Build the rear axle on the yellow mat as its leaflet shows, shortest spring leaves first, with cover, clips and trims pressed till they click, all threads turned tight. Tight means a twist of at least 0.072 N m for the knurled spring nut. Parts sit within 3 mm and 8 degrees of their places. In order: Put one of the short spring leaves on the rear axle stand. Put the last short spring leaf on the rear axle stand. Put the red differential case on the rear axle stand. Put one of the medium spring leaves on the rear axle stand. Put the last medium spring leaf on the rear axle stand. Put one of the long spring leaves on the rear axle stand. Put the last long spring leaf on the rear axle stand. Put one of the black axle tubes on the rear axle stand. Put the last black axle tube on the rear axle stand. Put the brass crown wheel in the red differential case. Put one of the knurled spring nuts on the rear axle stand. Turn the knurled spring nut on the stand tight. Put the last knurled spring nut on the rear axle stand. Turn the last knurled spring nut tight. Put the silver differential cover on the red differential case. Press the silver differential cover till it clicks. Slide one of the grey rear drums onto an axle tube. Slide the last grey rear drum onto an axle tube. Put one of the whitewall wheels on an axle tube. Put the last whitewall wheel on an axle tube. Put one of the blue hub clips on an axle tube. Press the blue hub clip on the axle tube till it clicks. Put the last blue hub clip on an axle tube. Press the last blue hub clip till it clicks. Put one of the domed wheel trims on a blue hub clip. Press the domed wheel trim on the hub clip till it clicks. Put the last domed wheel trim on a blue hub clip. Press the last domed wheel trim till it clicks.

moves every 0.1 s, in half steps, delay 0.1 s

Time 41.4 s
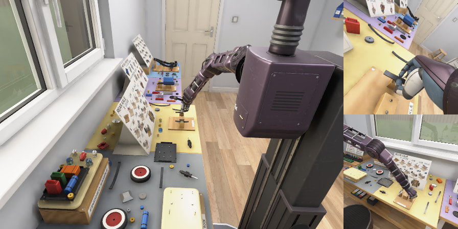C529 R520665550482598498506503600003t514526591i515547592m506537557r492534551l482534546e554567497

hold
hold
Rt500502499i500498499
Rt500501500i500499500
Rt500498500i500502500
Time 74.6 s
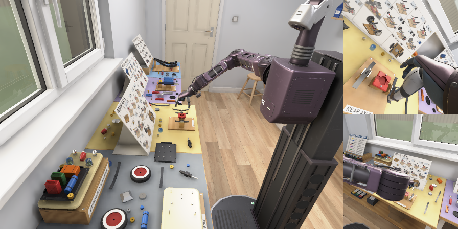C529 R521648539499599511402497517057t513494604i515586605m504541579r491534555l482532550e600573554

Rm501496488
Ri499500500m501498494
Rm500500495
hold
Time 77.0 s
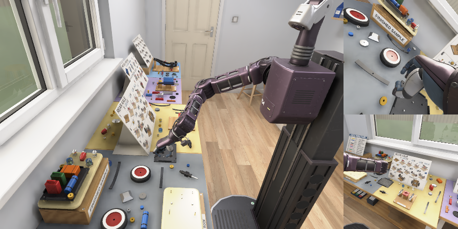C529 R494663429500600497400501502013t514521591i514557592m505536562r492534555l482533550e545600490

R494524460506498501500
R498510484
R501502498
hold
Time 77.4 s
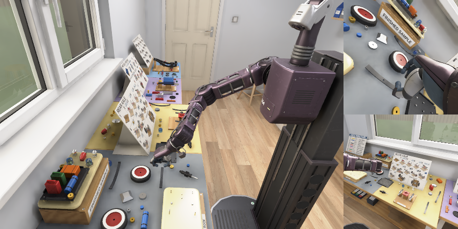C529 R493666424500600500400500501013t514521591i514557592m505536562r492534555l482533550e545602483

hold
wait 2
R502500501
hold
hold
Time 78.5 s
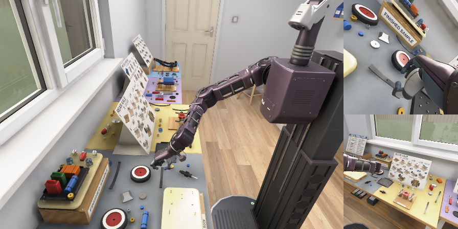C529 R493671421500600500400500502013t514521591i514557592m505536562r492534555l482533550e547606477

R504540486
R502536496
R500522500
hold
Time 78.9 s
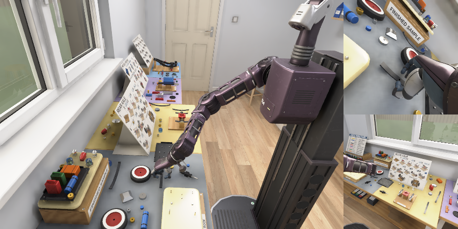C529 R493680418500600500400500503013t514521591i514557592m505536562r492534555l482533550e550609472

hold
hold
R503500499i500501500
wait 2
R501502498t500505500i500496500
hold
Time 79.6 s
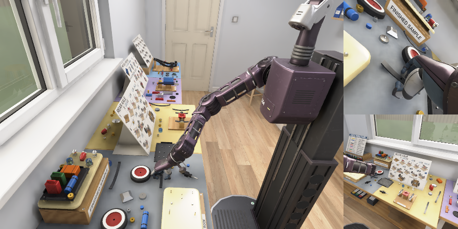C529 R494680418500600500400500503013t514521591i514558591m505536562r492534555l482533550e550609472

Ri500495501
Ri500496501
Ri500496501
Rt500501500i500495500
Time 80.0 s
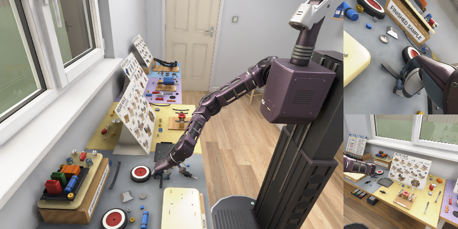C529 R493680418499600500400499503006t514526591i515553592m505536562r492534555l482533550e550609472

Rt500502500i500495500
R503500499t500503500i500495500
Ri500495500
Rt500500499i500499499
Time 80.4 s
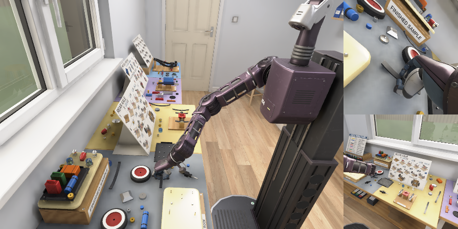C529 R493680418500600500400500503002t514528591i515549592m505536562r492534555l482533550e550609472

R502502501t501501498i501498498m500500498r500500498l500500499
Rl500500498
Rt500503499i500497499m500500497r500500497
Rl501500498
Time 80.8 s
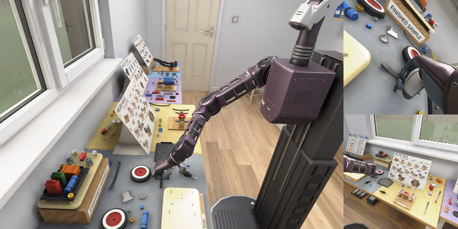C529 R493680418500600500400500503002t515527590i516548591m505536560r492534553l482533548e550609472

Rm500500498r500500498l501500498
Rm500500498r500501498
R501496498
R501488498
R501482498
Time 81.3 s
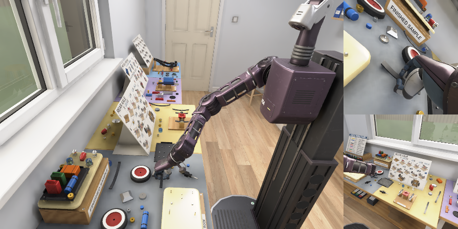C529 R494680418500600500400500503002t514527590i515548592m505536558r492535551l482533546e549609472

R503476499
R503472499
R500468500
R500466500
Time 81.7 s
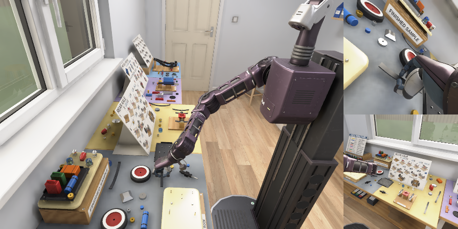C529 R494675418500600500400500503002t514528590i515548591m505536557r492535551l482533546e548607475

R501466498
R502478501
hold
R501498498
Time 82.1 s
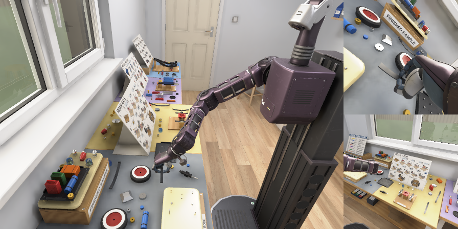C529 R494669419500600500400500503002t514528590i515548591m505536557r492535551l482533546e547605477

hold
R502496501500498500500
R502488514500488500500
R504478530502474501500
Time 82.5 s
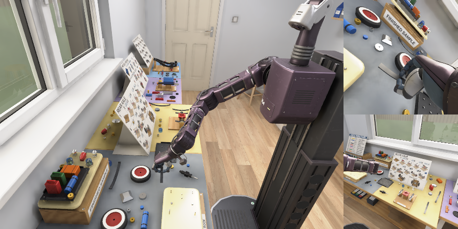C529 R494669419500600500400500501002t514528590i515548591m505536557r492535551l482533546e546605479

R508468556504456500500e489464589
R514460576504446500500e493450615
R524456598504442500500e508444635
R535460609503444499500e524442638
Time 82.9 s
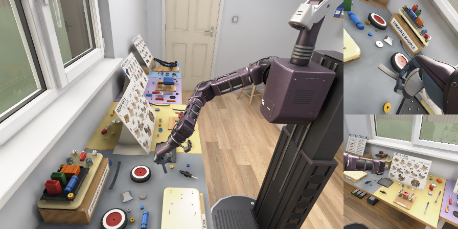C529 R495662432498600503405499469002t514528590i515548591m505536557r492535551l482533546e546596501

R544466614501448498500e538440631
R547472615499454497500e549440620
R547476615497460497500e554438605
R548482613497464497500e556434591
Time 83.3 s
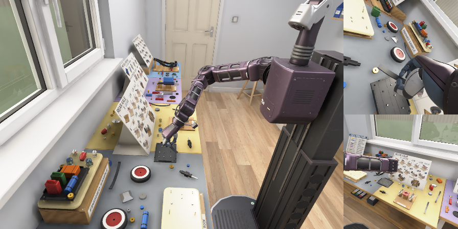C529 R504655456497600503422500438001t514528590i515547591m505536557r492535551l482533546e556584526

R547486611498466495500e552434571
R542490606498468495500
R536494601500470496500
R531498597500474496500e561500545
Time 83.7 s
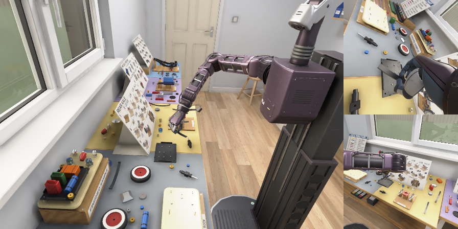C529 R514652479500600501439500420001t514528590i515547591m505536557r492535551l482533546e567572540

R531500597501472494500
R532502606500466491500
R527504612500460491500
R518508611500456491500
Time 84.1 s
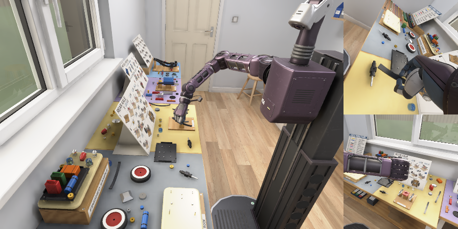C529 R520653501504600501459503409001t514528590i515547591m505536557r492535551l482533546e579576546

R508512600500458491500
R501512572501466494500
R497510547502476495500
R497504521
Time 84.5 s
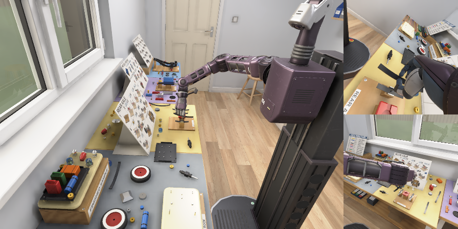C529 R522655520509600501485503401001t514528590i515548591m505536557r492535551l482533546e576580544

R499500506503496499500
hold
hold
R501500498501500498500
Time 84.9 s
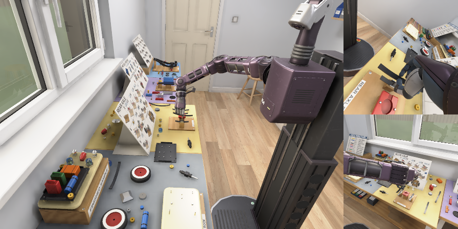C529 R521655522509600503488504401002t514528590i515548591m505536557r492535551l482533546e575580544

R498504499501498492500
R498506499503496488500e472502483
R498506499t502502500i501497499
R500506500
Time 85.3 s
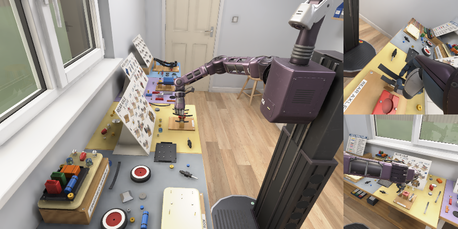C529 R521656522515599504490505401002t514528590i515548592m505536557r492535551l482533546e572580542

R503510499
R501510498t500504499
R501510498
R501512498
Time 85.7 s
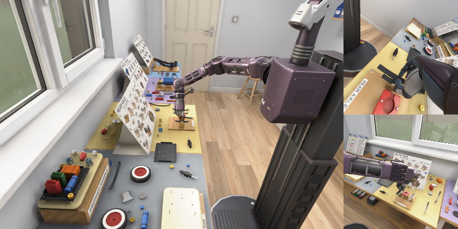C529 R521658522515599504490505401002t516527592i516547591m505536557r492535551l482533546e571582541

R501496498
hold
hold
hold
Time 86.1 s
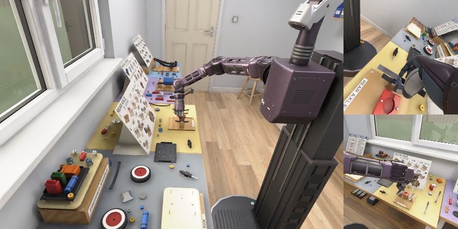C529 R521658522515599504490506401001t515528592i516547591m505536557r492535551l482533546e571581541

hold
hold
hold
R501494498
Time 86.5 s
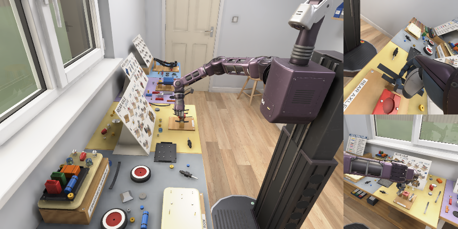C529 R521658522515599504490506401001t515528592i516547591m505536557r492535551l482533546e571581541

R501492498
R502492496
R500494496499500497500
R499500497
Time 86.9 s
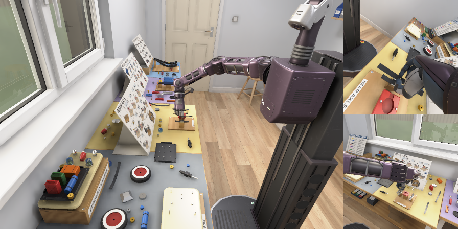C529 R521657522515599504490505401001t515528592i516547591m505536557r492535551l482533546e571581541

R501508498
R503512499
R501510498
R502510496
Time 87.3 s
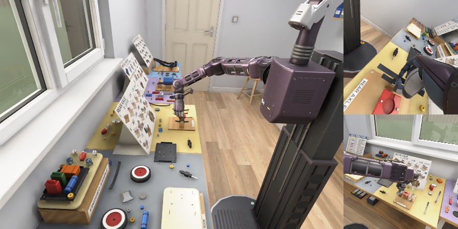C529 R521659522516599503490505401001t515528592i516547591m505536557r492535551l482533546e570582540

R503510497
R501498498
hold
R501498498
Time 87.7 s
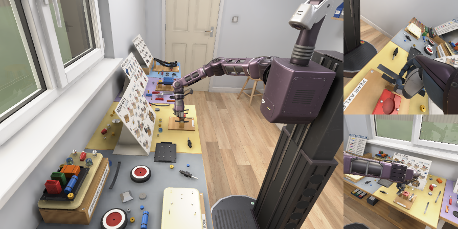C529 R521659522516599504490505401001t515528592i516547591m505536557r492535551l482533546e570583540

hold
hold
Rt501504497i500498500
R503492497
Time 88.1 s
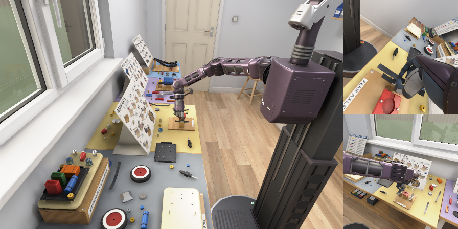C529 R521659522516599504490505401001t515528592i516547591m505536557r492535551l482533546e570583540

R503476497
R501468498
R501478498
hold
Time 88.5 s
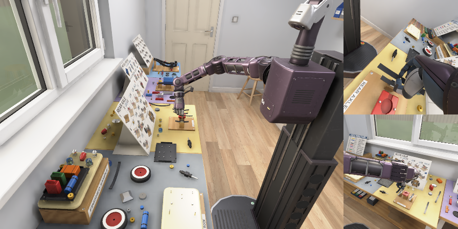C529 R521655522516599504490505401001t515528591i516547592m505536557r492535551l482533546e572580542

hold
hold
R503502499503498499500
R502504501503498497500
R500506500503498497500
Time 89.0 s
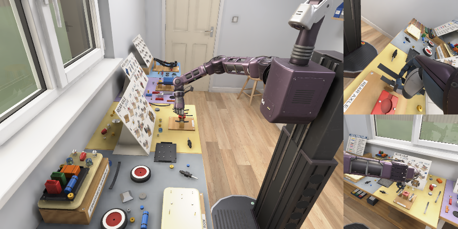C529 R521655522517598505491506401001t515528591i516547592m505536557r492535551l482533546e571580541

R500510500
R501512498
R501510498
R501510498
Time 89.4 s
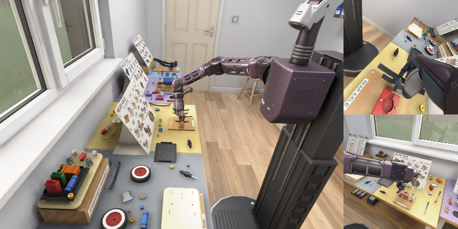C529 R521658522518598506492507401001t515528591i516547592m505536557r492535551l482533546e570582540

R501510498
R501510498
R503510499
R503510499
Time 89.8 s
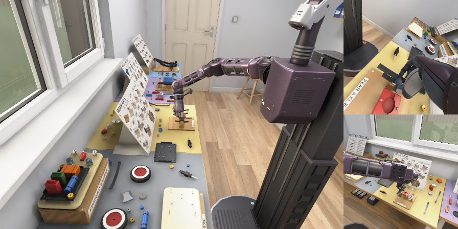C529 R521660522518598506492507401001t515528590i516547592m505536557r492535551l482533546e569583539

R503510499
R501510498
R501512498
R501510498
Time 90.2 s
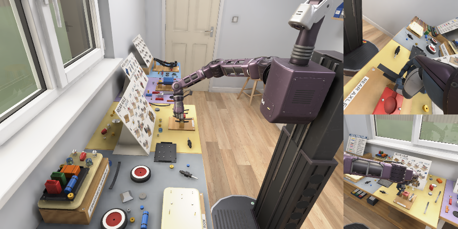C529 R521663522518598506492507401001t515528590i516548592m505536557r492535551l482533546e569585538

hold
hold
Rt500503499i500497498
hold
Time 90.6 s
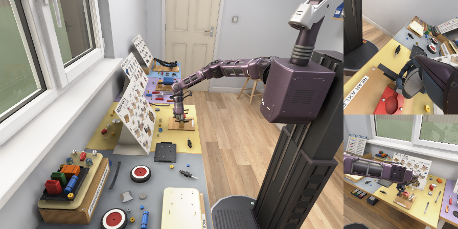C529 R521663522518598506492507401001t515528590i516548592m505536557r492535551l482533546e569585538

hold
hold
hold
hold
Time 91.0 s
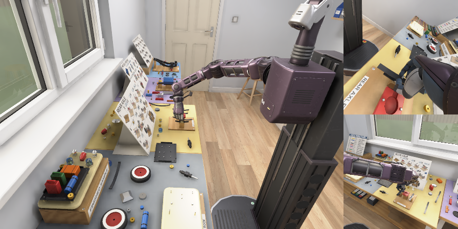C529 R521663522518598506492507401001t515528591i515547592m505536557r492535551l482533546e569585538

Rt500502499i500498499
Rt500501500i500499500
Rt500498500i500502500
Rt500496500i500504500
Rt500494500i499507499m500500501r500500501l500500501
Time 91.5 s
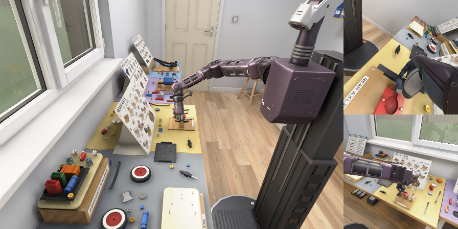C529 R521663522518598506492507401003t515527591i515549592m505536557r492535551l482533546e569585538

R501498498t500497500m500500502r500500502
Rm500500504l500500502
Ri500501500r500500502l500499502
R501492498m500500503l500500501
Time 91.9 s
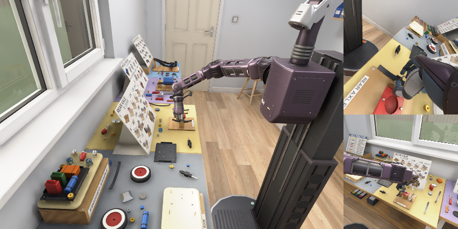C529 R521663522518598506492507401009t515524591i515555591m505536560r492535553l482533548e569585538

R501476498r500500502l500500502
R501460498
R495448498
R487448499r500499501e496472505
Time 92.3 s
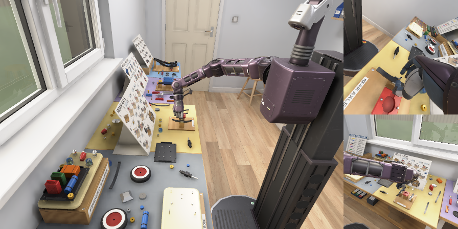C529 R521658523517598506492507401009t515524591i515555591m505536562r492535555l482533550e570581540

R483460499
R485474500
hold
hold
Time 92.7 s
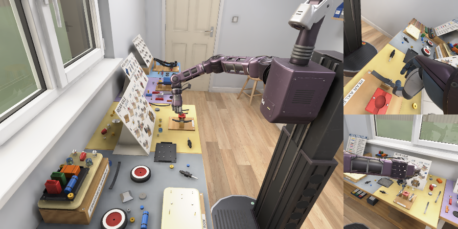C529 R517650523517598506492507401009t515524591i515555591m505536562r492534556l482533550e568578540

R503498499
hold
R502496505502506501500t499497500i499503500
R503494519505518504500
R504490535508534508500
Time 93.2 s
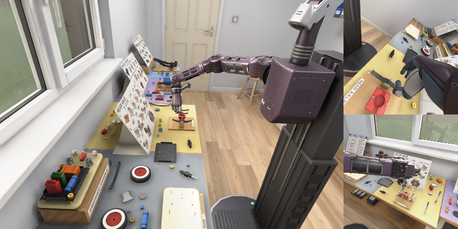C529 R517650524517598506489508401011t515522591i514556591m505536562r492534556l482533550e570578541

R509488550512550512500
R509486559513560515500
R508488561512566518500
R505490557510568517500
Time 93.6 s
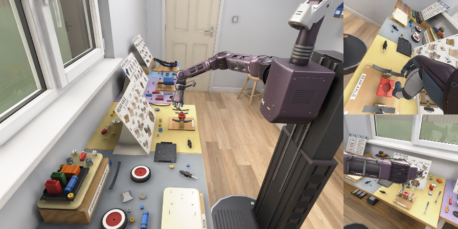C529 R518648535512599509452513413014t514521591i514558591m505536562r492534556l482533550e584574549

R507494553508570517500
R506498551508570517500
R507502549506570516500
R505504548503570512500
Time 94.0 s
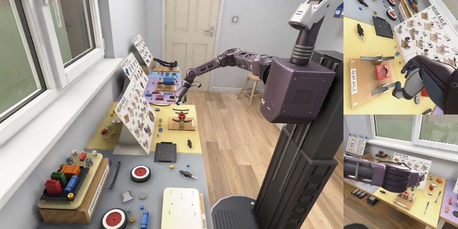C529 R519647547505599511415510449014t514521591i514558591m505536562r492534556l482533550e596571553

R504508545501570512500
R505510542501570512500
R508512541500568511500
R507516543500570511500
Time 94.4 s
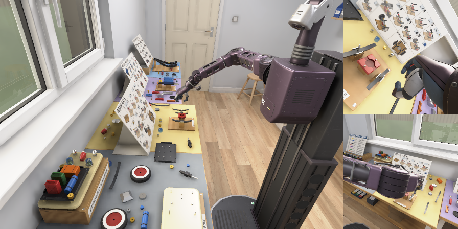C529 R520649557502599510400502497014t514521591i514558591m505536562r492534556l482533550e600571554

R507518544499572508500
R507520544499572508500e484506497
R509524543498572505500e472510494
R508524541498574505500
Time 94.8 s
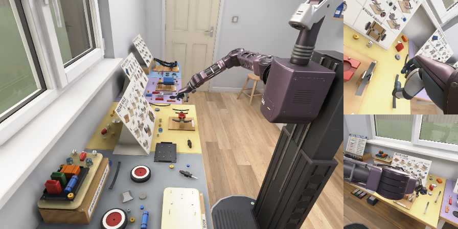C529 R522653566500600508412497547014t514521591i514558591m505536562r492534556l482533550e598572553

R513528541497574503500
R513528541497574503500
R514528537497574503500
R516528533497572503500
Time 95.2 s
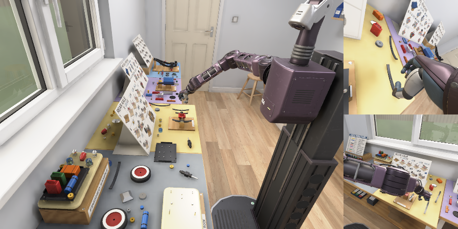C529 R524659575501600504448497585014t514521591i514558591m505536562r492534556l482533550e591577551

R517528530496568500500
R515524524496560500500e461520480
R512518516497546501500e466514483
R508510508499530502500
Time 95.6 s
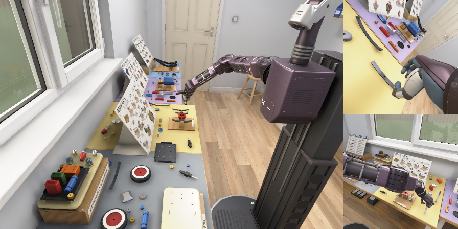C529 R527665581500600500492500600014t514521591i514558591m505536562r492534556l482533550e583581548

R505504502500514500500
hold
hold
R482516496
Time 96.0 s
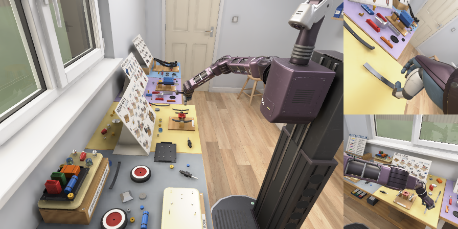C529 R528666582500600499502501600014t514521591i514558591m505536562r492534556l482533550e582582547

R462534496502502501500
R460544496
R471544496
R486542498
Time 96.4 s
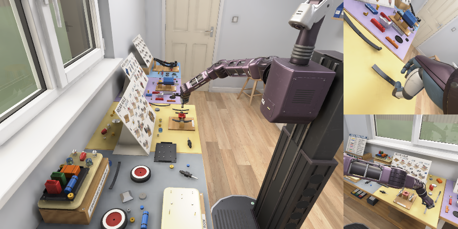C529 R522673582500600500503500600014t514521591i514558591m505536562r492534556l482533550e572590539

R496536498
R501520498
hold
R503498499
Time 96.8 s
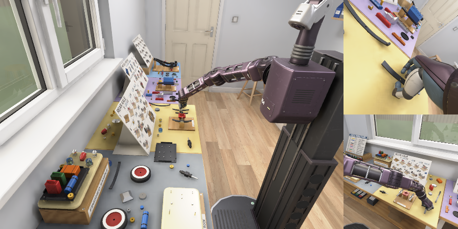C529 R520680582500600500503500600014t514521591i514558591m505536562r492534556l482533550e570595534

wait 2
R502498496
R502500496
R501500498
R501500498t501505500i501495500
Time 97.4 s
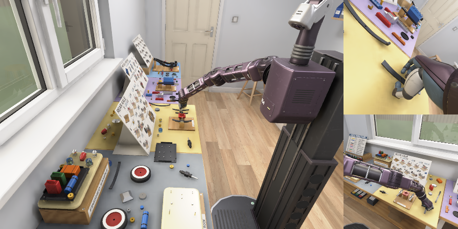C529 R520680582500600500503500600014t514521591i514558591m505536562r492534556l482533550e570596534

hold
hold
Rt500502500i500495501
R501500498
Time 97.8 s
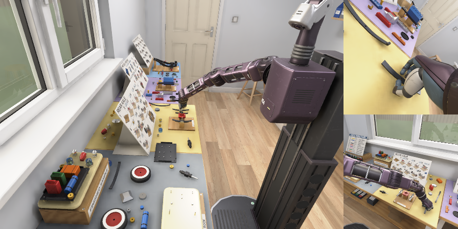C529 R520680582500600500503500600006t515525591i515553591m505536562r492534556l482533550e570596534

Rt500502500i500495500
R502502496t500502500i501495500
Rt500503500i501495500
R502500496t500498500i500500501
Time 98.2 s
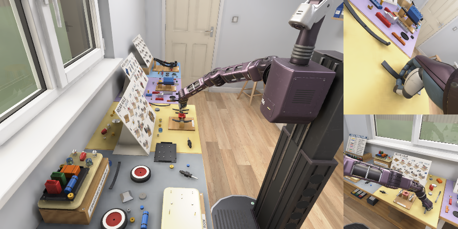C529 R520680582500600500503500600002t515527591i516548592m505536562r492534556l482533550e570596534

Rt500500499i500498499m500500499r500500499l500500499
R502500496501500498500m500500498r500500498l500500498
Rt500503499i500497499m500500497r500500497
Rl501500498
